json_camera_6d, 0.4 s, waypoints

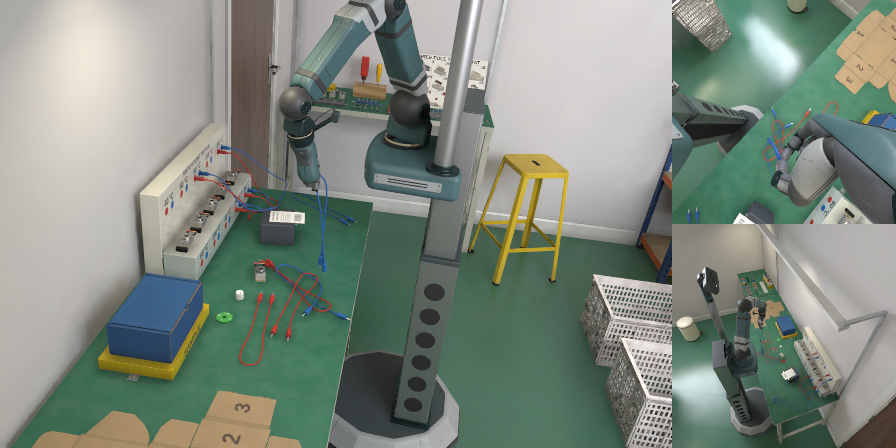R -48 -119 1582, 16 22 96, -3 98 -22, 0, tips 17 39 107, 19 52 109, 7 45 63. Base. Camera 1824, 8 -88 -47
{"arm": {"position": [-0.048, -0.119, 1.582], "rotation": [0.986, -0.005, -0.167, -0.032, 0.975, -0.220], "gripper": 0.000, "thumb": [0.017, 0.039, 0.107], "index": [0.019, 0.052, 0.109], "middle": [0.007, 0.045, 0.063]}, "base": [0.000, 0.000, 0.000]}

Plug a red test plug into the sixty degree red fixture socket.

{"arm": {"position": [-0.048, -0.119, 1.583], "rotation": [0.986, -0.003, -0.165, -0.033, 0.975, -0.218], "gripper": 0.000, "thumb": [0.019, 0.051, 0.100], "index": [0.022, 0.041, 0.101], "middle": [0.007, 0.044, 0.063]}, "base": [0.000, 0.000, 0.000]}
